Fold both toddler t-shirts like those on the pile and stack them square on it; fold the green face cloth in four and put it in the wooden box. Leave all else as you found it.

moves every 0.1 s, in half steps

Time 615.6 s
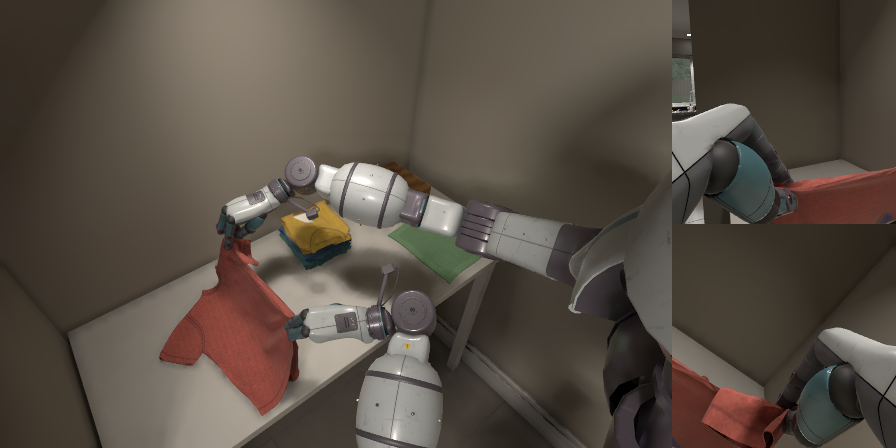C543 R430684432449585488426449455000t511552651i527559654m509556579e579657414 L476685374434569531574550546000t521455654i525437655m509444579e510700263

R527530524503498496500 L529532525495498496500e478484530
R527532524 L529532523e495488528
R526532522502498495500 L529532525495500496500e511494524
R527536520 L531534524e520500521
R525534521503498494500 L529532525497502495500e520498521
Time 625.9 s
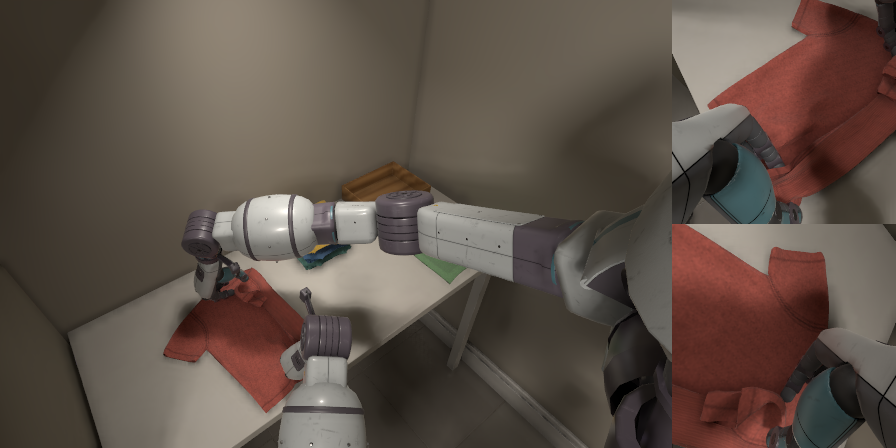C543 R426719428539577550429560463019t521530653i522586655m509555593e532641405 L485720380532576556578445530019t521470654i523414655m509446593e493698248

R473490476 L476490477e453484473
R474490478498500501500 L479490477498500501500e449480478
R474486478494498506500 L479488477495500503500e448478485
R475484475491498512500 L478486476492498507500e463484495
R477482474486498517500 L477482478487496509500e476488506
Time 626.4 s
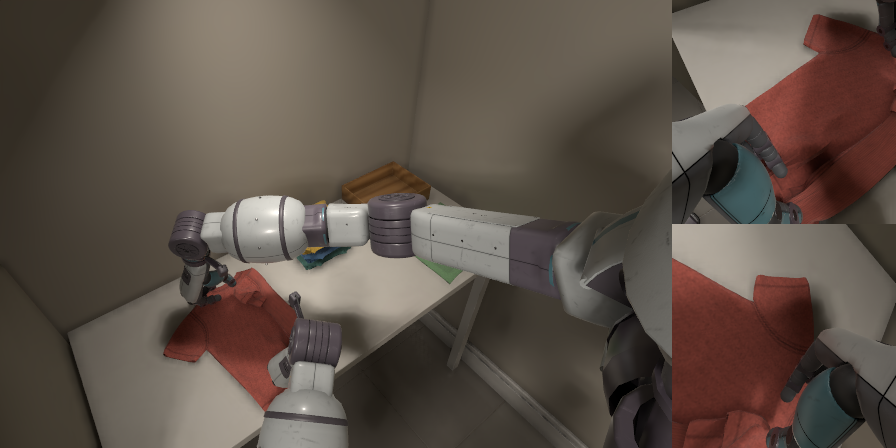C543 R420716421535581547427555460020t521530653i522586655m509555593e528640402 L479717374529579554579448533020t521470654i523414655m509446593e481694243

R476478472484498520500 L478480480484494513500e480488518
R477474469482496521500 L478474480483494514500e480486522
R478474464482496521500 L477474478483494514500e480486522
R479472461482496521500 L475470479484494513500e478484523
R480470463484498520500 L477470483486494512500e478484523
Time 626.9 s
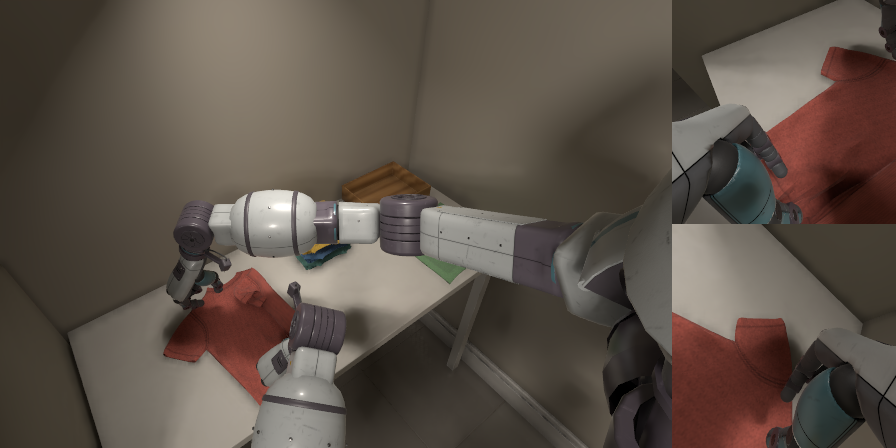C543 R413710412518592535420534451020t521530653i522586655m509555593e534643405 L472711368517588544582463543020t521470654i523414655m509446593e476690248

R484478470485498515500 L482476484487494509500e483486518
R488484474488498511500 L489478492490496507500e450464518
R489482479491498512500 L487480493492498507500e397424515
R490488482493498508500 L484486491491498505500e392418511
L488496491494498501500e439450506
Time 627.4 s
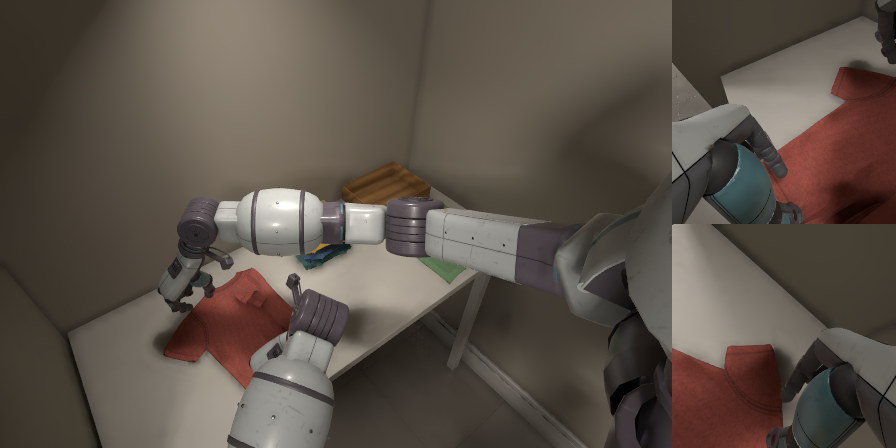C543 R410706406509596527418523447020t521530653i522586655m509555593e537645405 L469707365510592537583472549020t521470654i523414655m509446593e460678251

Le483486502
hold
L500498500
R500498500
hold
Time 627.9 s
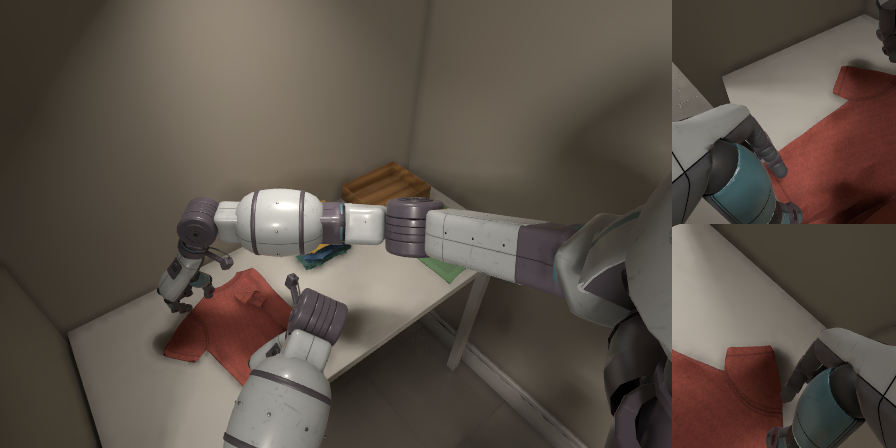C543 R410706406509596527418522447020t521530653i522586655m509555593e537645405 L469707365510592537583471549020t521470654i523414655m509446593e458676251

hold
R498500501 L498500501
L498500501
hold
hold
R495504491496508502500 L494502497497512506500
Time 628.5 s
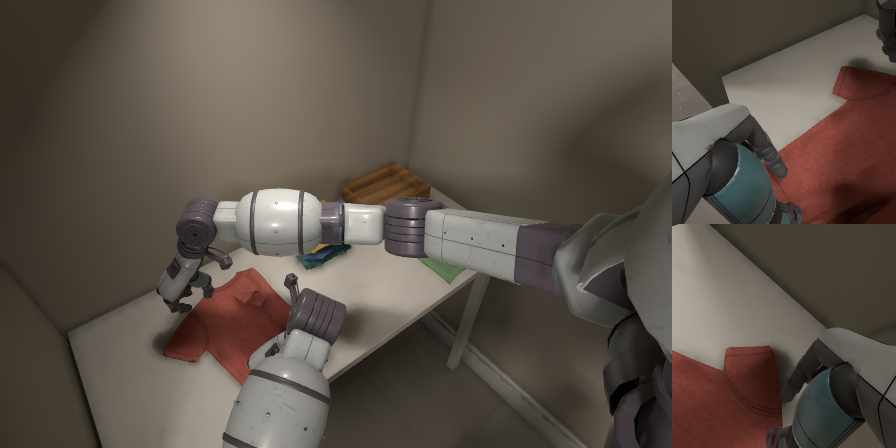C543 R410706406509596527418523447020t521530653i522586655m509555593e536645405 L469707365511592537582471549020t521470654i523414655m509446593e457676251

R490506482494516506500 L490504494492524511500
R488510477492522507500e507512496 L485506492492530514500
R489510479492522507500 L485506494491532514500
R489508479492522507500 L485504494492532514500
R489508479490520507500 L487504493490530515500e467468489
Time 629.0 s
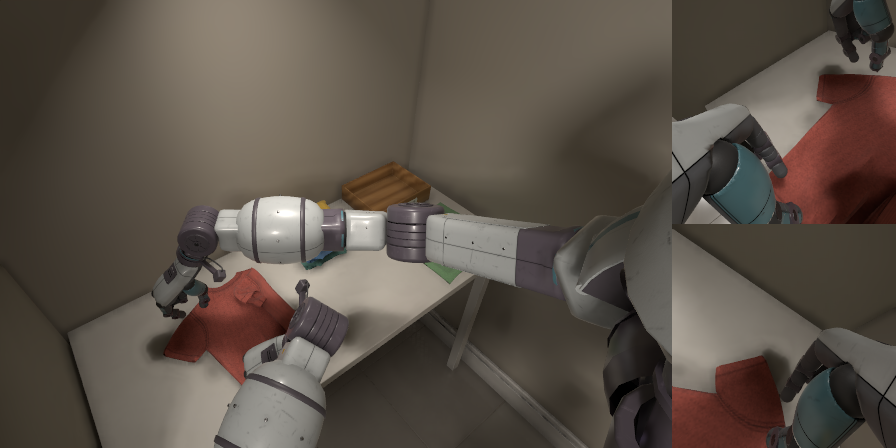C543 R407708401508598519410516460020t521530653i522586655m509555593e538648404 L465709363508596528595484528020t521470654i523414655m509446593e450670249

R489508479490520507500 L487506493490530515500e467466490
R490510481492520507500 L488506495491532514500e468468488
R490512478492520507500 L487506493492532514500e472472486
R489510476492520507500 L487504493492530514500e473472487
R488508477492520507500 L487504493491530514500
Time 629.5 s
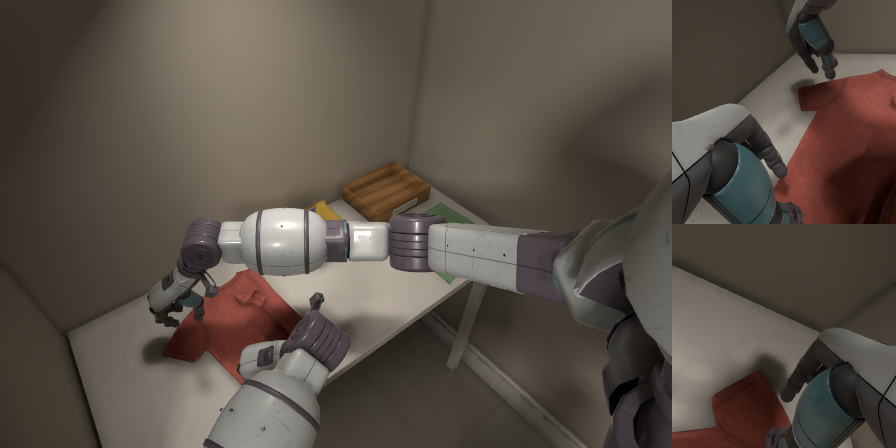C543 R404710395506599510403508476020t521530653i522586655m509555593e539653401 L462710361501598519600498503020t521470654i523414655m509446593e443663246

R488508477492520507500 L488504495492530514500
R489510479492522507500 L487508493491532512500
R491510480492522507500 L487506493491532512500
R490510481492520507500 L487504493492532514500e476468486
R491510480492518507500 L489504492491528514500e477468487
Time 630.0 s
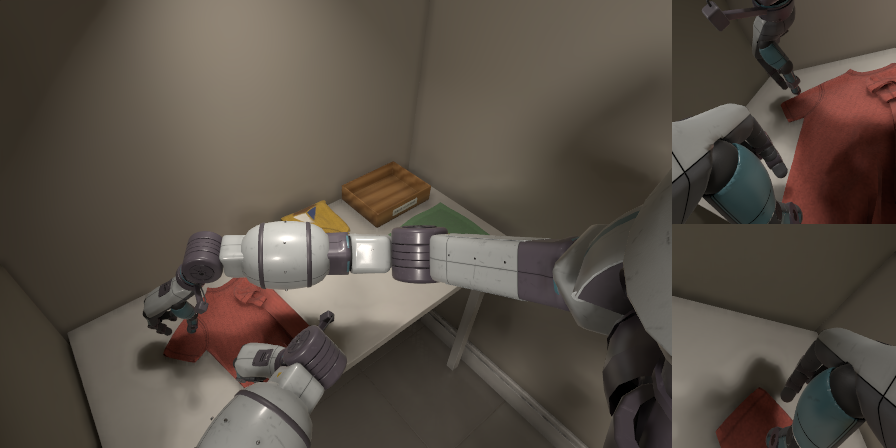C543 R401712389501600502400502494020t521530653i522586655m509555593e540658398 L459712359493599511596510475020t521470654i523414655m509446593e437656242

R495506487495512503500 L491502496496518509500
R497502495
hold
L500502500499500498500
hold
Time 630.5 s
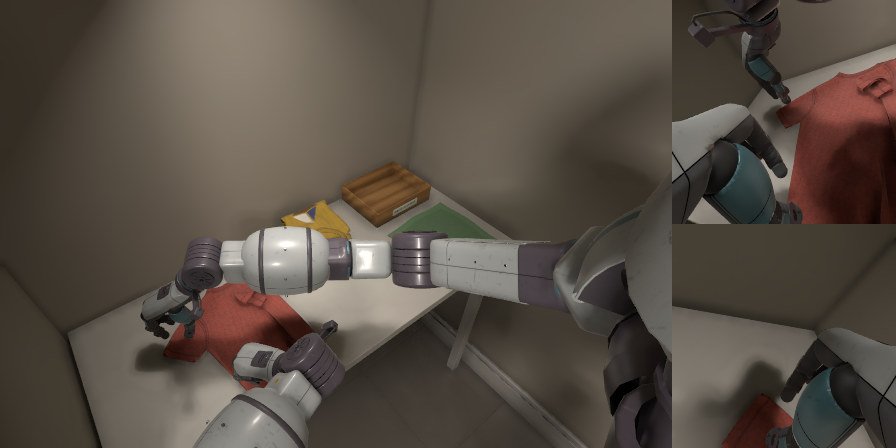C543 R400713387500600500400500499020t521530653i522586655m509555593e540659396 L458712359490599510594513467020t521470654i523414655m509446593e435653241

hold
Le507512496
Le523534488
L502500499e535552481
L502500499e541558480
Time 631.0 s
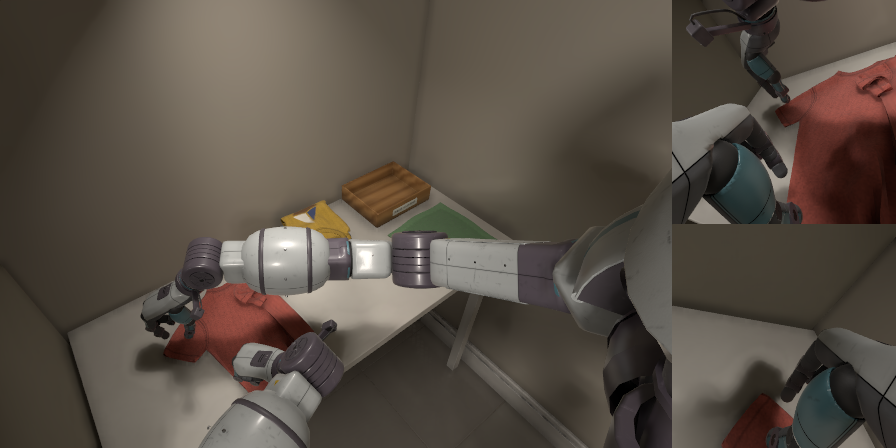C543 R400713387500600500400500499020t521530653i522586655m509555593e540659396 L457712359491599509594512467020t521470654i523414655m509446593e439659239

Le544558481
Le548558483
Le550556484
L503502501e553554485
Le554552487
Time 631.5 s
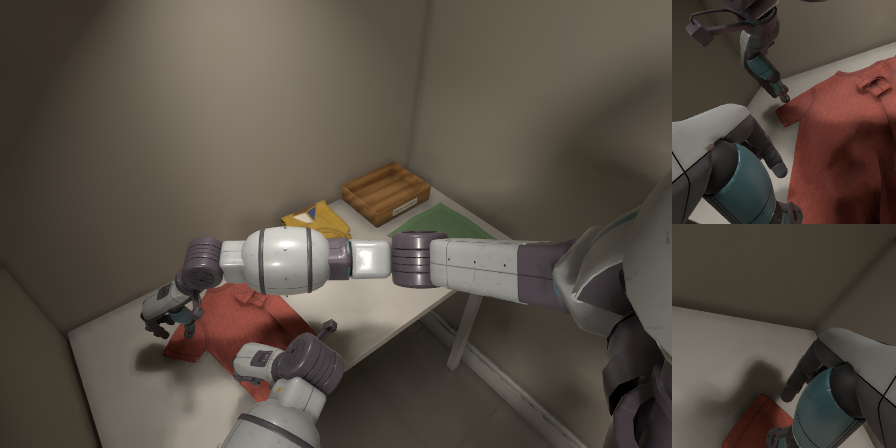C543 R400713387500600500400500499020t521530653i522586655m509555593e540659397 L458712359491599509594512467020t521470654i523414655m509446593e451673235

Le556552490
Le559552491
Le557548492
L500500500e540530494
hold
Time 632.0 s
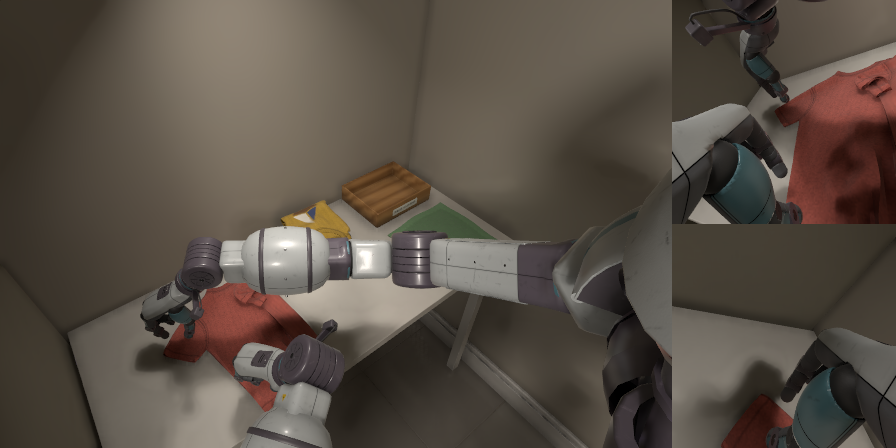C543 R400713387500600500400500499020t521530653i522586655m509555593e540659397 L458712359491599510594512467020t521470654i523414655m509446593e464684233

hold
hold
hold
hold
R527494520501494497500t500503500i500498500 L497504499497508499500
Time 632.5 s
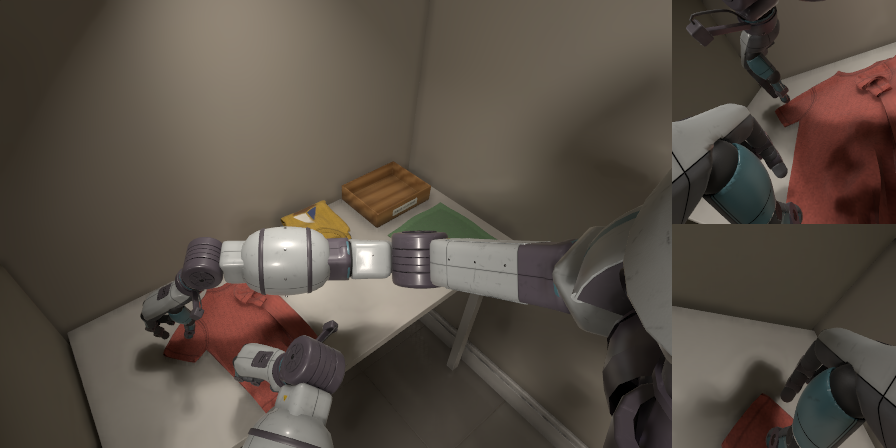C543 R400713387500600500400500499020t521530653i522586655m509555593e540659396 L457712359490599510594513467020t521470654i523414655m509446593e464684233

R552488542501488493500t500506500i500496500 L494508497494514497500
R565486558500486491500i500496500 L491508496493518495500
R564486554500484491500t500505500i500495500 L494508497493518495500
R563492553501484490500t500504500i500495500 L494510497493518495500
R561490549501484488500t500504500i501495500 L493510495493518495500
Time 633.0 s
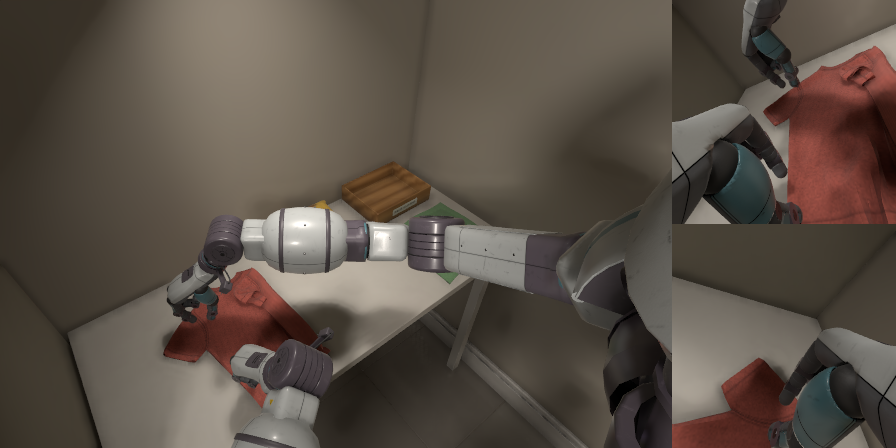C543 R415711399506600502401507487010t521537653i523580655m509555593e550656405 L456714358494600505588507454020t521470654i523414655m509446593e460681230

R558494548501484488500t500504500i501495500e532476533 L492508498494518494500
R557494546500484491500t500504500i501495500e535478531 L494508497494518494500
R557498546497486504500t500504500i500495500e556492529 L494508497495518496500
R559500546492486515500t500505500i500495500 L495508496498516496500
R561502545490488524500t500505500i501495500 L498508496499516498500
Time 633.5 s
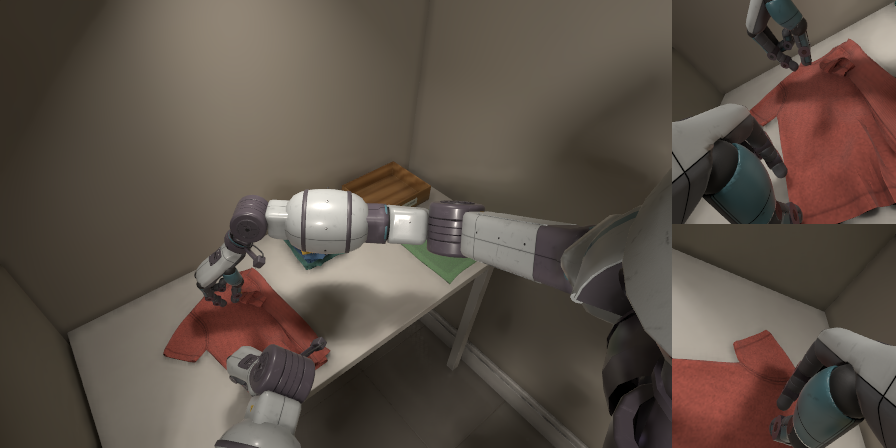C543 R429710410507600502404507474000t522543653i524572655m509555593e563653413 L454717357498600501580502440020t521470654i523414655m509446593e456678226

R560502543490488528500t500505500i501495500 L498506496500516500500
R557504542490488528500t500505500i501495500 L496506497501514502500
R556508540490488528500t499505500i500495500 L495508496502514499500
R552510538487488527500t500502499i500497499 L498508496502514499500
R552514538487488527500t501510496i502489496m500500498 L495508496500516500500e484484484
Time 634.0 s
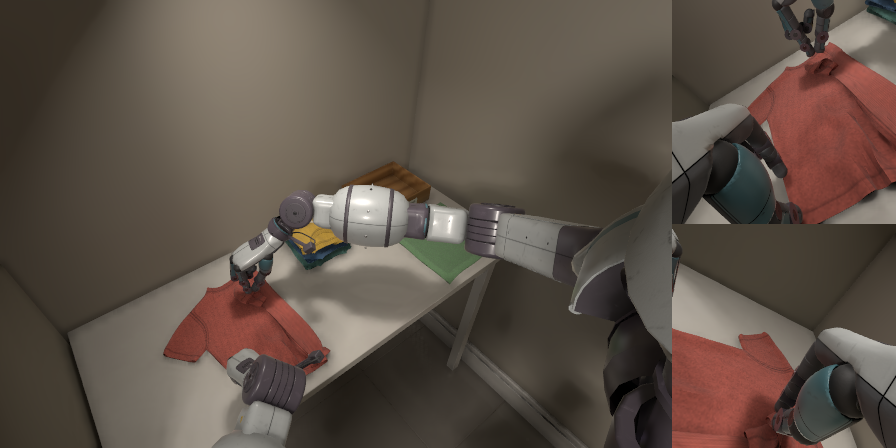C543 R442711420483598492408481464000t521549654i525567656m509555593e585657414 L454718356498600501572502430020t521470654i523414655m509446593e454675222

R550516537490490528500t501513496i502487496m500499496 L498506496500516500500e485484485
R545516533491490525500t501509498i501496499 L496504497500514500500
R529512521493494517500t500505499i500501500m500500496
Rt500503499i500502500
R500502500t500502499m500500501 L500502500
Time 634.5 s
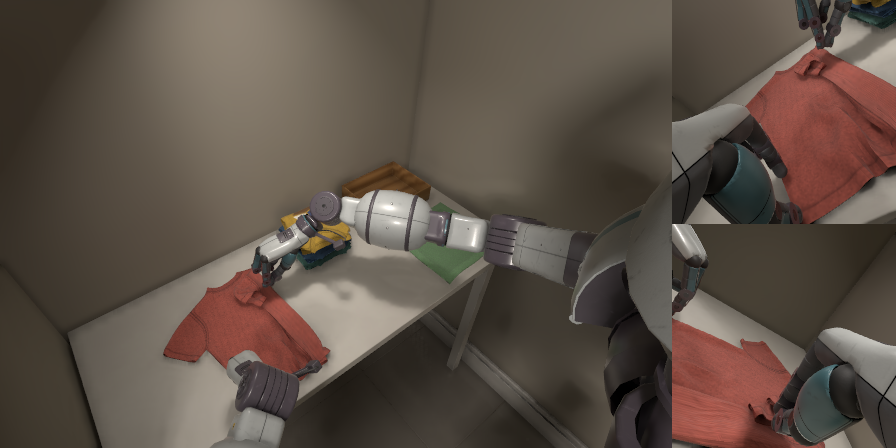C543 R450713426467593485416463460000t521549654i525564655m509554588e594663411 L454719355498600501565502424020t521470654i523414655m509446593e452673220

Rt500502499i500502500m500500503
R500502500m500500504
Rt500504499 L500500500500502500500
Ri500502500
R501500502
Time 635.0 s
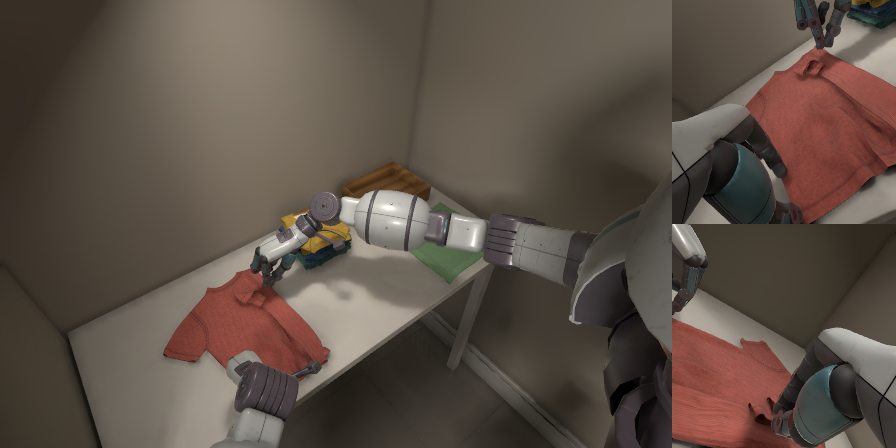C543 R450713426467593485416463461000t521547654i526564655m509554591e594663411 L454719355498600502565502424020t521470654i523414655m509446593e452673219

Rt500503499
Rm500500501
hold
hold
hold
hold
Rm500500499
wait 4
Ri500503501
hold
hold
Rt501508497i501494498m500500499
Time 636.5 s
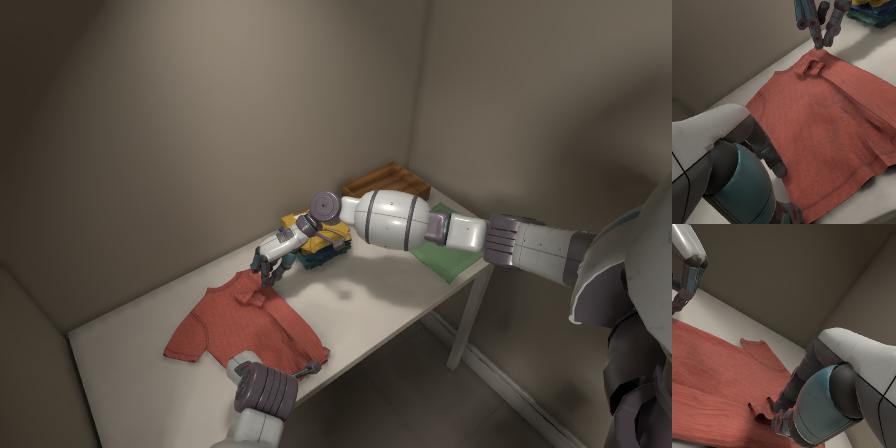C543 R450713427467593485416463461000t521549653i526566656m509554591e594662411 L454720355498600501565502424020t521470654i523414655m509446593e452673219

R500506500t502517494i503484494m500500496
R500518500501498497500t502520492i503482492
R498530501503498496500t501507498i500497499m500500496
R496532502503500496500t500502499i497504501m500500496
R497534504502502495500t500500499i497505501 L500500500
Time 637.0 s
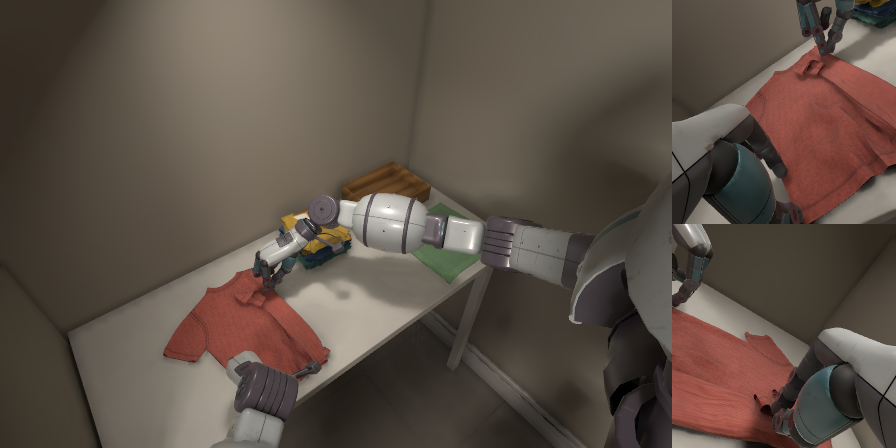C543 R450718427469594485415465460000t521550652i528565655m509554586e592664410 L454720355498600501565502424020t521470654i523414655m509446593e452673219

R499534503502500495500t500501499i499500499m500500499
R499528503503500496500t500503499i500496498e491500500
Rt501511497i501488496m500500501
R500504500t503520493i503480492m500500499
Rt504524491i504475489m500501497
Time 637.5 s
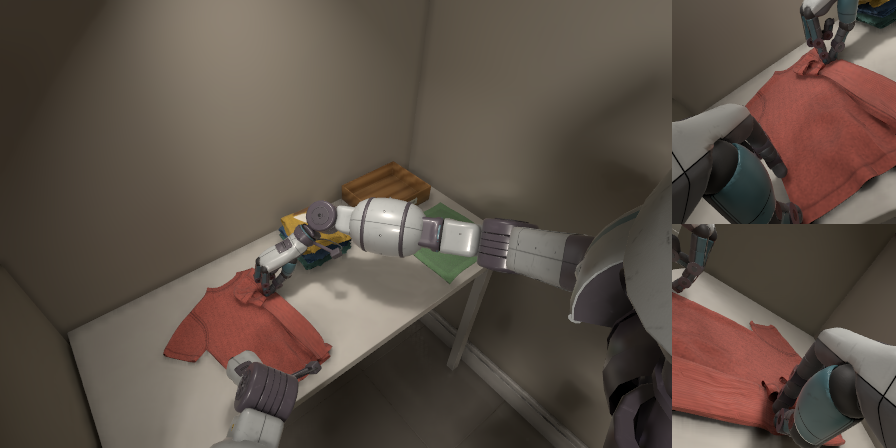C543 R450723427471595486414468460000t520551652i527565655m509554585e590664410 L454720355498600501565502424020t521470654i523414655m509446593e452673219

Rt503523491i500476489m500500496
Rt505518493i496482491m500500496
Ri503480491m500501497
R500500500501500497500t511515496i503484493m500501498
R495500498504500491500t506490504i498510503m500500502
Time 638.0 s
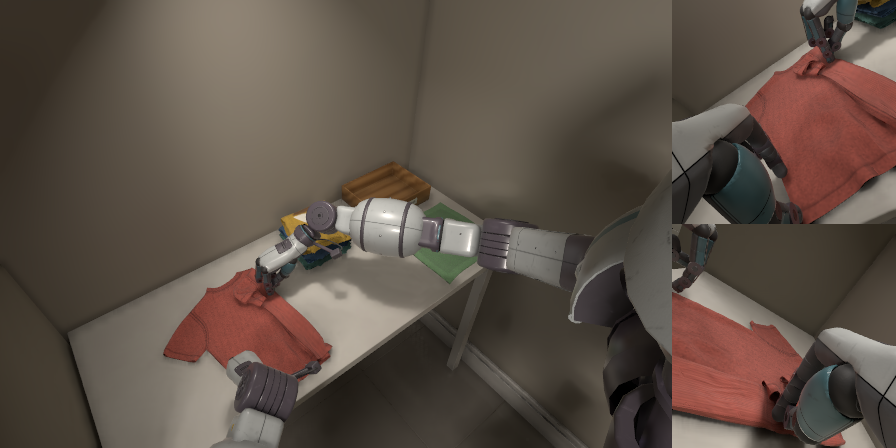C543 R450723427472595487414469459000t512558649i526556652m509556580e590664410 L454720355498600501565502424020t521470654i523414655m509446593e452673219

R491498496506500485500t501454507i495550506m500499505
R488498495508500485500t505439504i495568501m500499508
R491500496507500487500t509437498m500500508
R495510496505500488500t512443490i500531494m500500507
R496514497503500489500t512455487i500511497m500500505
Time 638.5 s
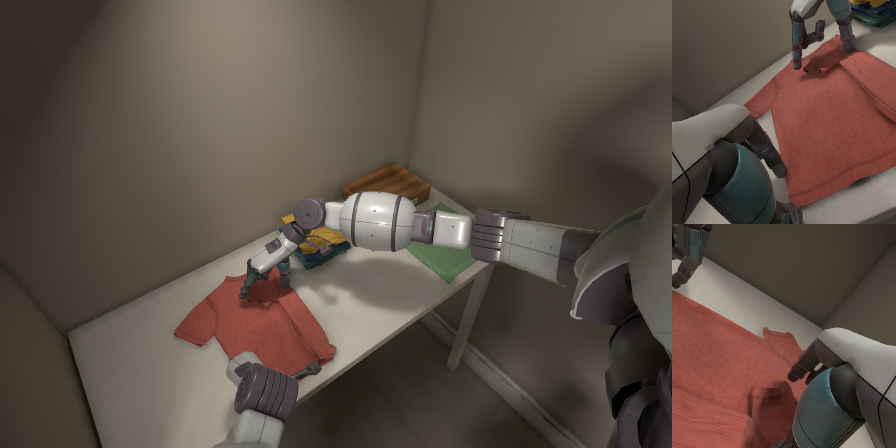C543 R448722426483598493411481458074t518495654i521625654m509555590e586659413 L454720355498600502565502424020t521470654i523414655m509446593e452673219

R495514498501500493500t510468488
R493510499501500497500
R492502498501500497500t502496498
R493500495501500497500t500502501
R493498495501500497500t498506503
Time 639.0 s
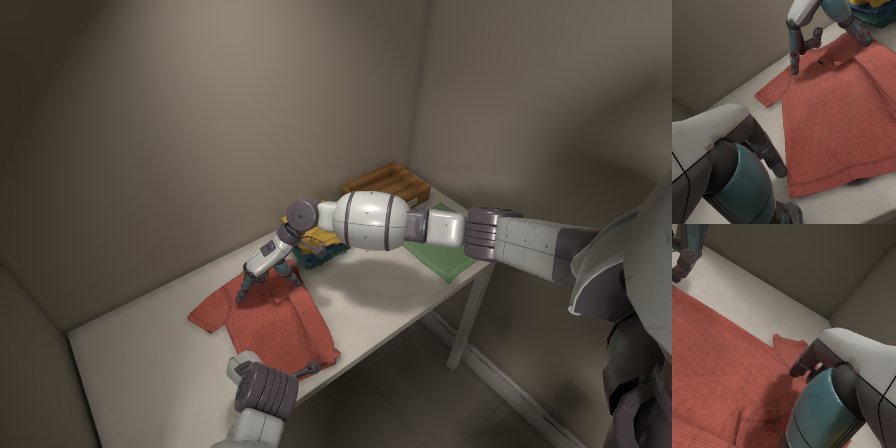C543 R447723426488599494410487458105t528467644i521629653m509555593e582659413 L454720355498600501565502424020t521470654i523414655m509446593e452673219

R493500495501500497500t497510505
R491500496501500497500t496512505
R491502496501500497500t496512505
R491500496502500499500t496511504
R494500497502500499500t497510503
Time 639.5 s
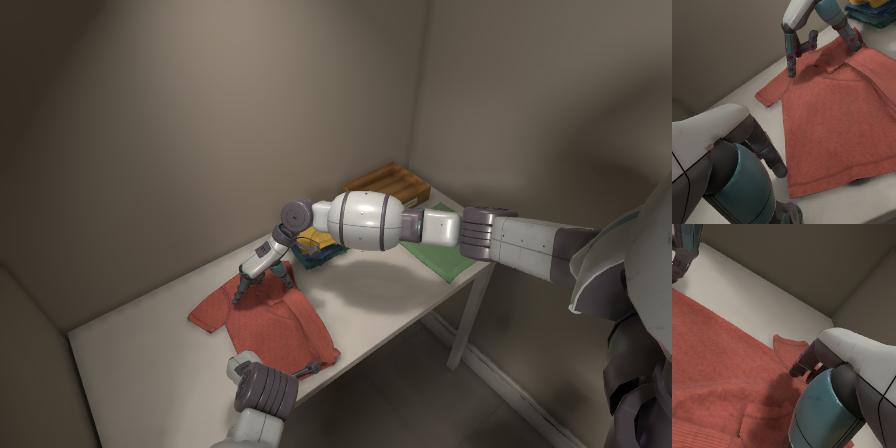C543 R445723425491599495410490457091t522481650i521629653m509555593e580658413 L454719355498600502565502424020t521470654i523414655m509446593e452673219

R494502497502500499500t498509503
R492502498501500497500
R491502496t500505502
R491502496 L500500500
R493504495500500500500
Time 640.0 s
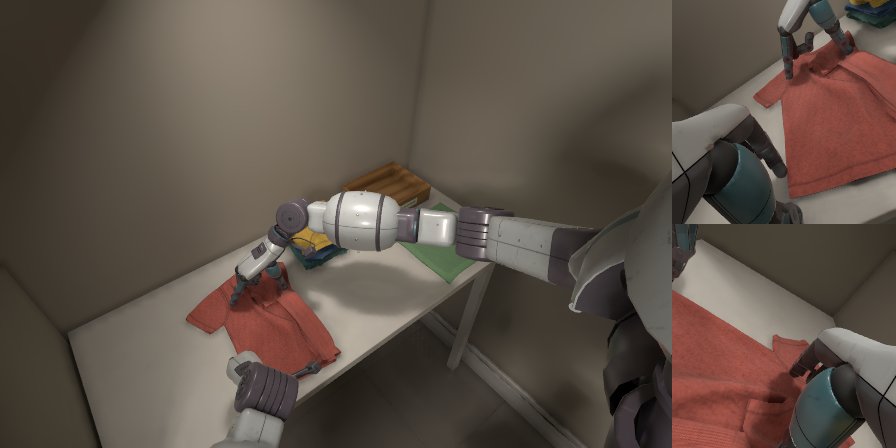C543 R443723424493600496410492457083t521489653i521629653m509555593e577658413 L454720355498600501565502424020t521470654i523414655m509446593e452673219

R494502497502500499500t501501500
R494502497
R491502496t501500500
R491502496500500500500
R491500496t501500500
